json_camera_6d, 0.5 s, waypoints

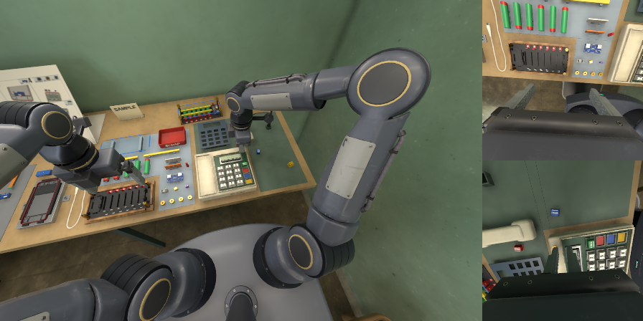R 0 -51 673, 0 54 84, 14 83 -54, 15. L -326 63 468, 0 54 84, 98 -17 11, 110. Base. Head -12 57. Camera 606, 0 -54 -84
{"right": {"position": [0.000, -0.051, 0.673], "rotation": [0.990, -0.115, 0.079, 0.140, 0.831, -0.538], "gripper": 0.015}, "left": {"position": [-0.326, 0.063, 0.468], "rotation": [-0.201, -0.824, 0.530, 0.980, -0.169, 0.110], "gripper": 0.110}, "base": [0.000, 0.000, 0.000], "head": [-0.203, 0.999]}

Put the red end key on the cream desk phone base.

{"right": {"position": [-0.022, -0.132, 0.750], "rotation": [1.000, 0.016, -0.008, -0.018, 0.843, -0.537], "gripper": 0.026}, "left": {"position": [-0.326, 0.064, 0.468], "rotation": [-0.201, -0.824, 0.530, 0.980, -0.168, 0.110], "gripper": 0.110}, "base": [0.000, 0.000, 0.000], "head": [-0.203, 0.999]}
